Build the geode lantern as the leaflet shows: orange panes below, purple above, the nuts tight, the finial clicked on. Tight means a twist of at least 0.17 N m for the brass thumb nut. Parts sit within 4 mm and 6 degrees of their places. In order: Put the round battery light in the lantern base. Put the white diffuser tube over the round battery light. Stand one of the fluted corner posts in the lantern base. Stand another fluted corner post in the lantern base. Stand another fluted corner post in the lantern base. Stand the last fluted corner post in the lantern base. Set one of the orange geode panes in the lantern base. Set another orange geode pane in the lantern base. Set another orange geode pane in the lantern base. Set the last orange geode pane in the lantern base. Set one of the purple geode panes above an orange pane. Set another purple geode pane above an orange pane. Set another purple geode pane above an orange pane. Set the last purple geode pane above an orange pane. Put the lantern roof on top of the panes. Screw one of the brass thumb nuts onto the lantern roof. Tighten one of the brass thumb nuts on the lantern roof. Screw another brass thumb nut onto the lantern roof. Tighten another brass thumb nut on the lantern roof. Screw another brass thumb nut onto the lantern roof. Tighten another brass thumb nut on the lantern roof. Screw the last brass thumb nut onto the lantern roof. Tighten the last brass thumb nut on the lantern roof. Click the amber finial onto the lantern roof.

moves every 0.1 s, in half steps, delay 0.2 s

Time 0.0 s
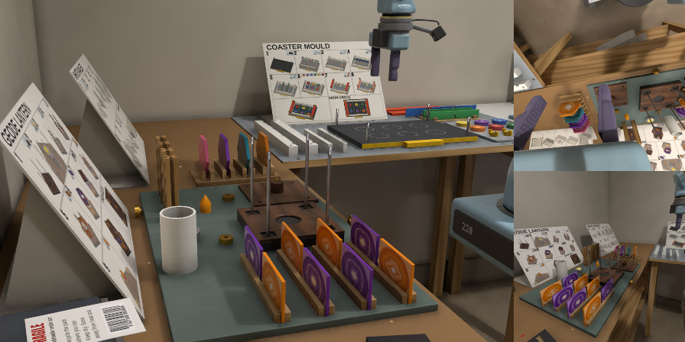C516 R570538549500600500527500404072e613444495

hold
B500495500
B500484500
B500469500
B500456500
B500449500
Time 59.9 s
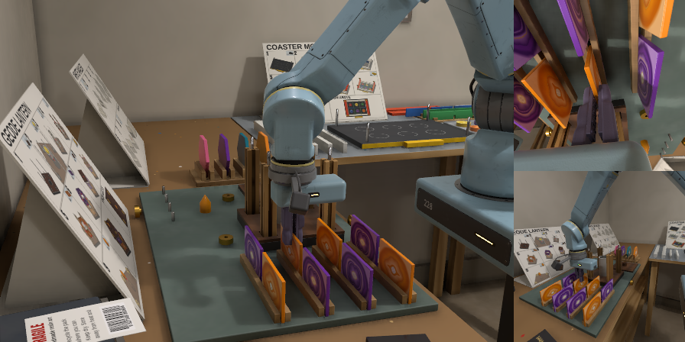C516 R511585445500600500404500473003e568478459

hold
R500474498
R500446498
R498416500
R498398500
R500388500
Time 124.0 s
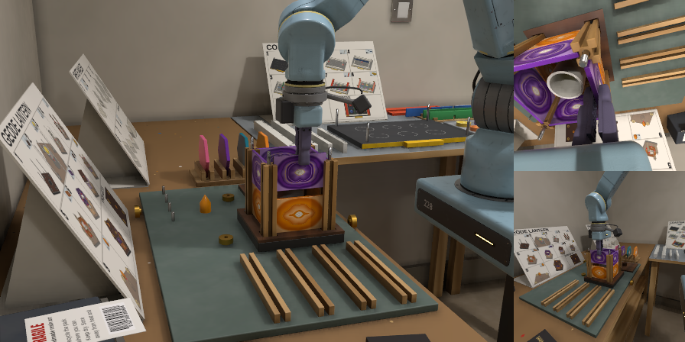C516 R517563469500600500527500404003e577458483

hold
R500500500
hold
R500500500500500500514
R500500500500500500506
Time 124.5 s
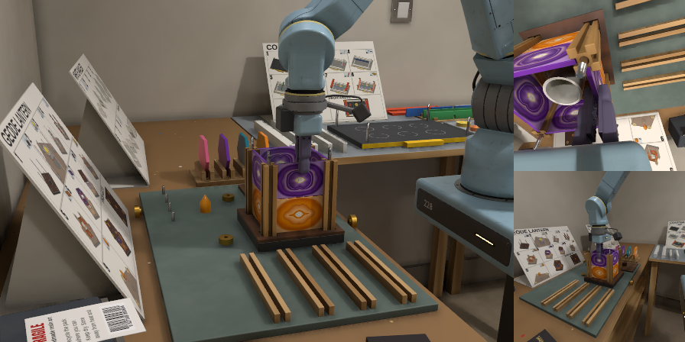C516 R517564469499600500527500404003e576459482

hold
hold
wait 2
R500476498500500500526
R500454502
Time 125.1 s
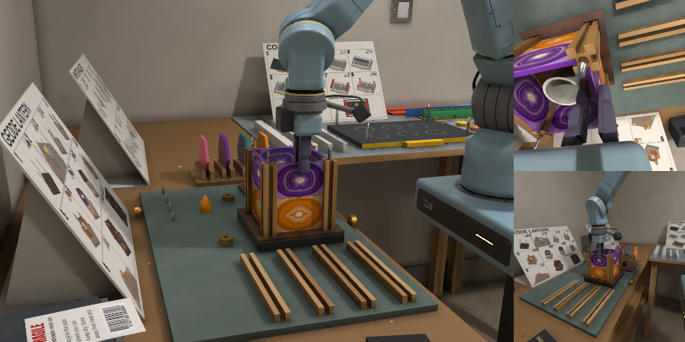C516 R517564469499600500527500404012e576459482

R498458524
R493478552
R489494588e496490532
R488502612
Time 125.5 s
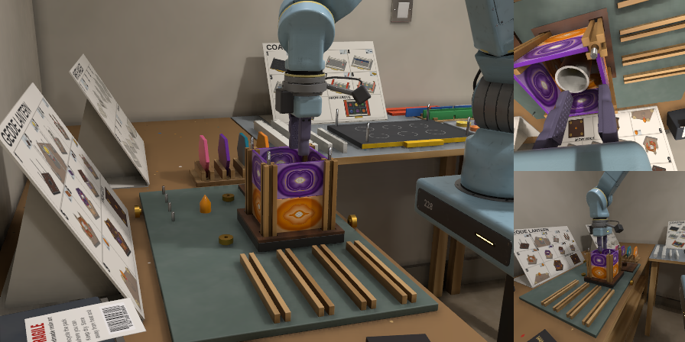C516 R516557475499600500527500404038e580456487

R486506624
R484508626
R484508626
R486510626
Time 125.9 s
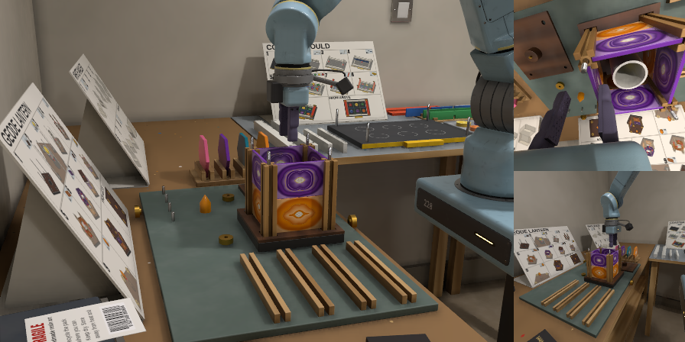C516 R513558501499600500527500404038e575455497

R486520616
R489538598
R491570566
R496594532
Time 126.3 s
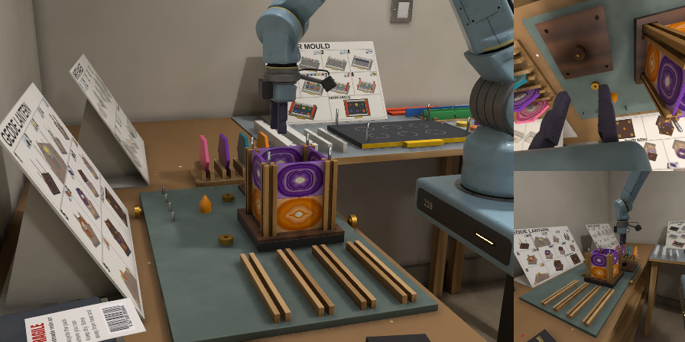C516 R510563526499600500527500404038e567457507

R498588510e442542503
R500564502
R502534498
hold
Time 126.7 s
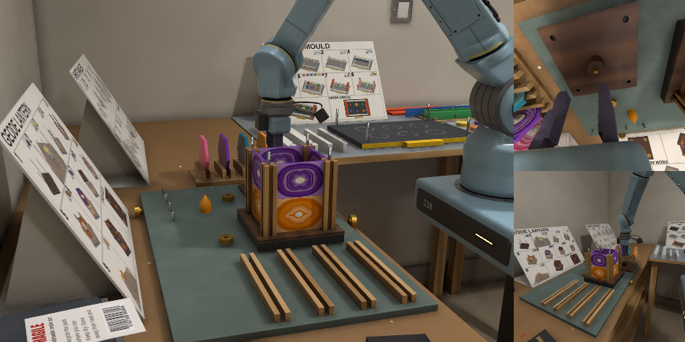C516 R509581531500600500527500404038e555466510

hold
hold
R506500488
R510500478
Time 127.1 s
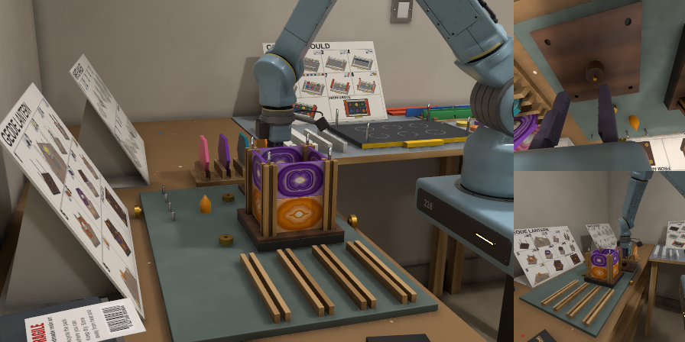C516 R509582530499600500527500404038e554466510

R506500482
hold
hold
hold
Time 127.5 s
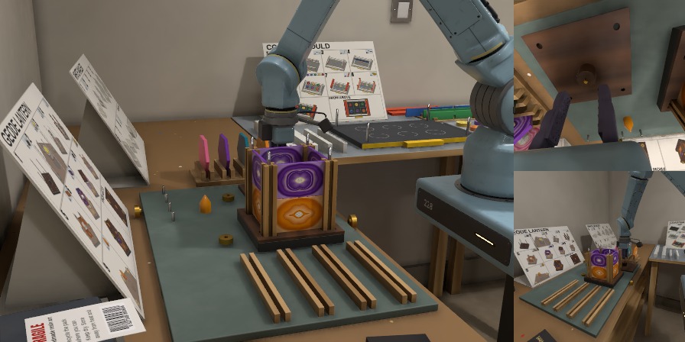C516 R510582527499600500527500404038e555466508

R500524502
R500548504
R498554506
R498544506
R500526502
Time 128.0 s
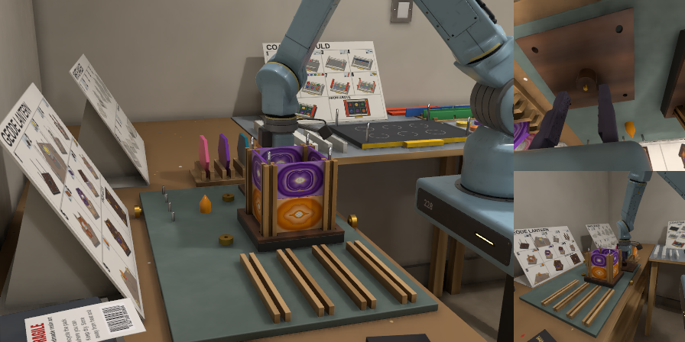C516 R510589528499600500527500404038e550470510

hold
hold
hold
R500500500500500500462
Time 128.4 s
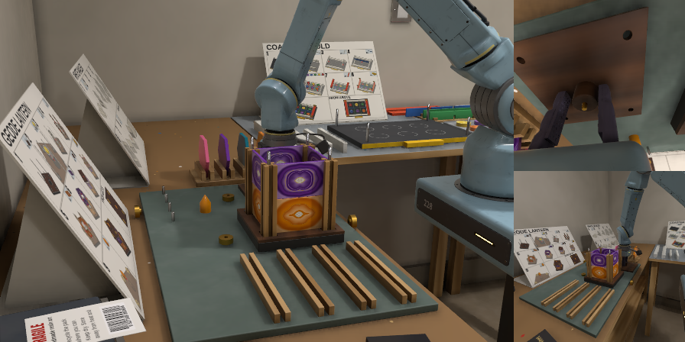C516 R510593528499600500527500404038e548472511

hold
hold
hold
hold
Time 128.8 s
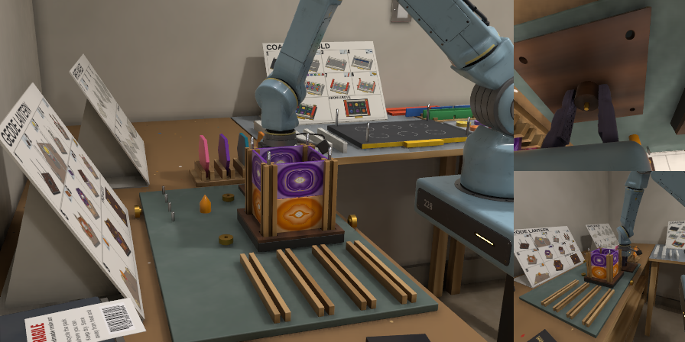C516 R510593528499600500527500404027e548472511

hold
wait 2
R500470500
R500438500
R500406500
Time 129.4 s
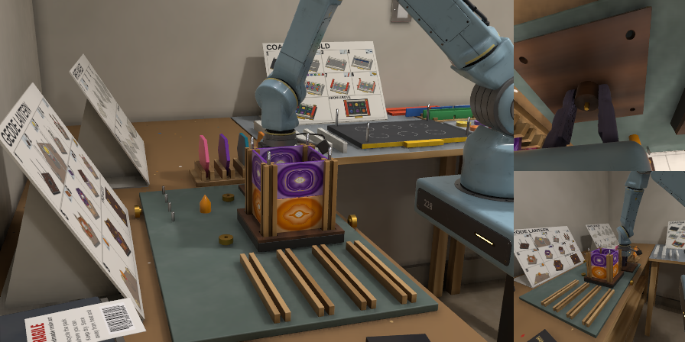C516 R510593528499600500527500404026e549471511

R498386500
R500376500
R500376496
R502392476
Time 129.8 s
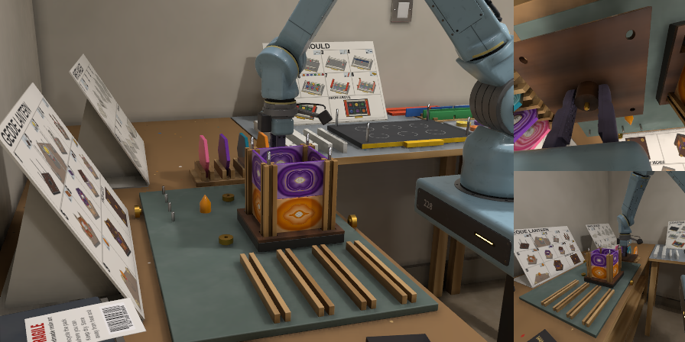C516 R510571528499600500527500404026e564459508

R503414448
R503444410
R506474380e531492454
R506492368
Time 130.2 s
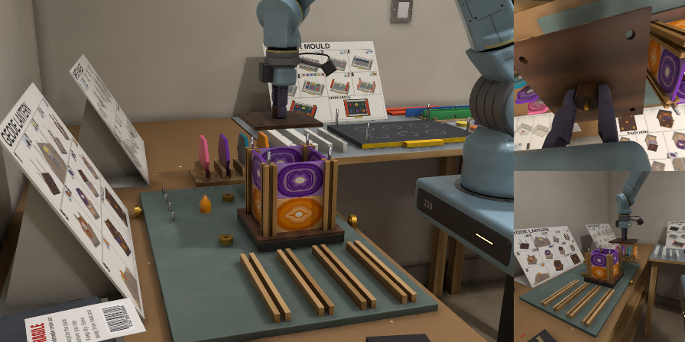C516 R511549520499600500527500404026e578452505

R506494370
R506494380
R506498394
R503512432
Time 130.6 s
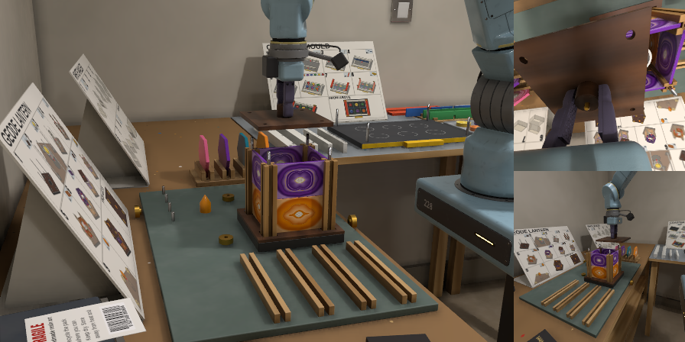C516 R513547492499600500527500404026e582452495

R503524466
R500520488
hold
hold
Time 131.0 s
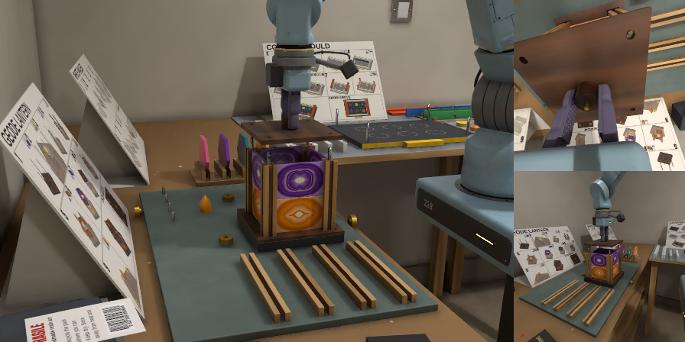C516 R513550479500600500527500404026e581454490

hold
hold
R500506500
R502512500
R502516500
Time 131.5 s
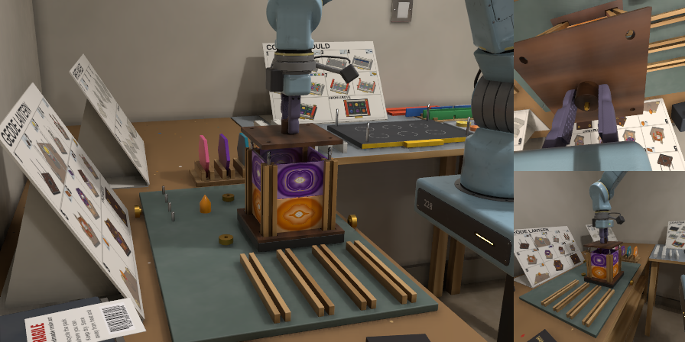C516 R513551479499600500527500404026e580454490

R500514502
hold
hold
hold
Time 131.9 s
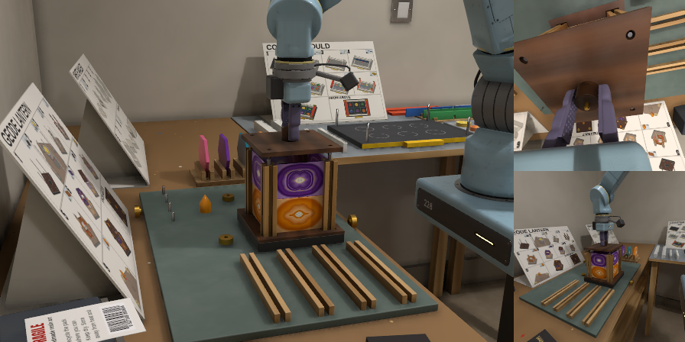C516 R513553479499600500527500404026e579455489

R500508498
R500516500
R500518500
R500514500
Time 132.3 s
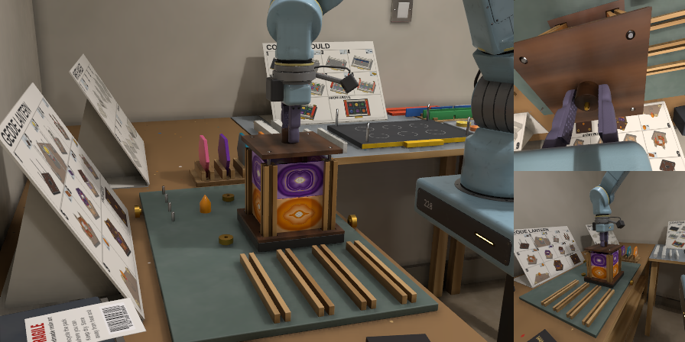C516 R513555479499600500527500404026e578456489

R500508500
hold
hold
R500502500500500500514
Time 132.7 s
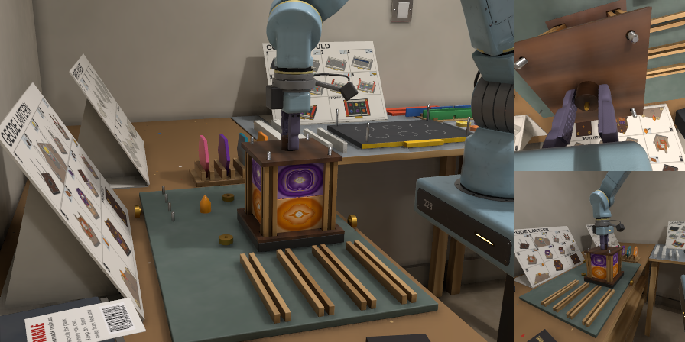C516 R513557479499600500527500404026e577456488

R500502500500500500511
R500500500
hold
hold
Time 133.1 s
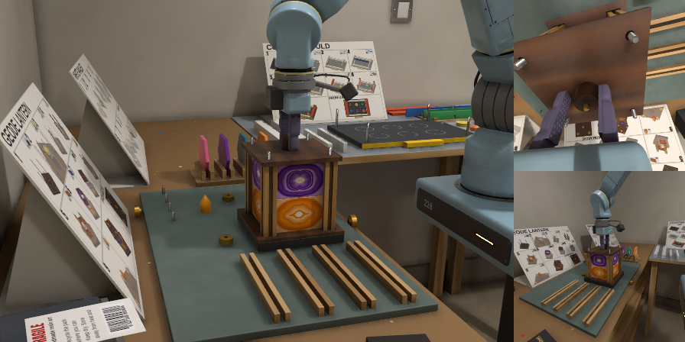C516 R514557479499600500527500404037e577456488

hold
R500474498
R500450496500498500500
R496448496500486500500
R486462498500470500500
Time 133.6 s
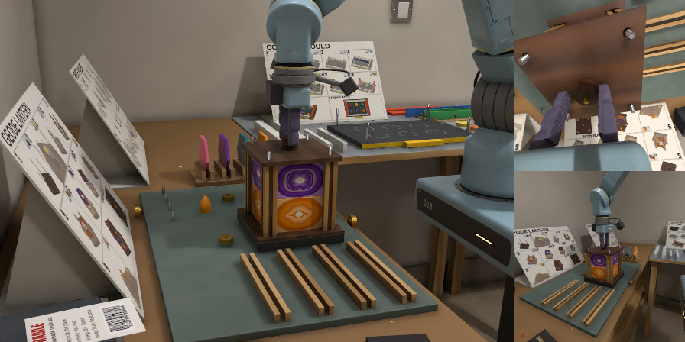C516 R514552479499600500527500404037e580455490

R476484498500446500500
R468502498500424500500
R462512497500412500500
R460512497500408500500e462518505
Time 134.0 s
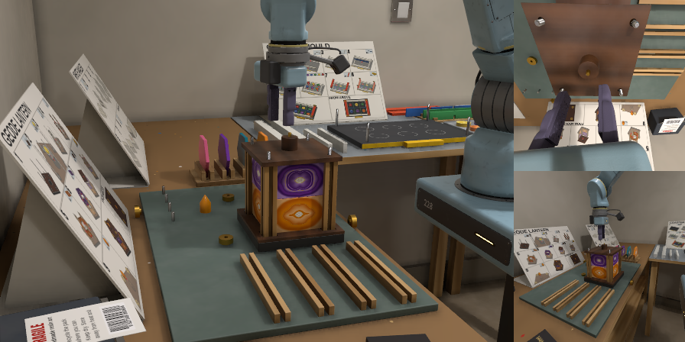C516 R509547478499600500562500422037e577455493

R460508495500406500500
R460510495500408500500
R462510497500408500500
R462510497500406500500
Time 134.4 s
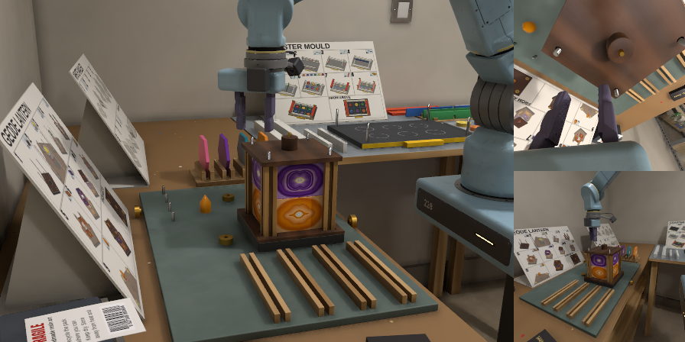C516 R500550477500600500598500481037e569459495

R460510495500408500500
R460510495498408500500
R460510495498408502500
R460512497500408502500
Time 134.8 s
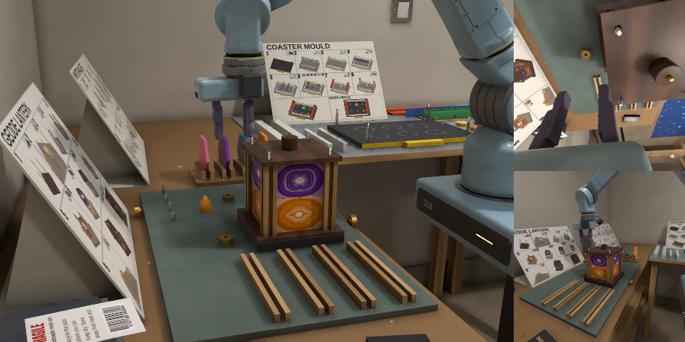C516 R491552476500600500587500550037e560464499

R462520497500412500500e462528511
R466534497500420500500
R478564498500444500500
R488594500500470500500
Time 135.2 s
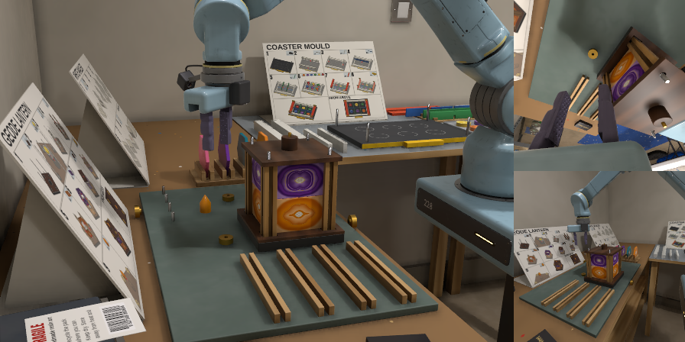C516 R483556475499600500538500593037e551470502

R494612498
R500610500
R502592500
R500566500
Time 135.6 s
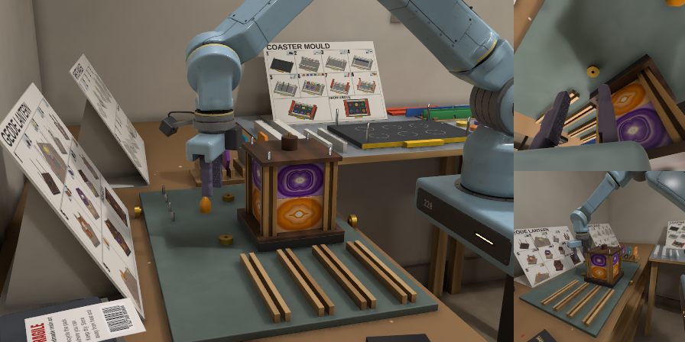C516 R481579475500600501525500597037e542480501

R500534500
hold
hold
hold
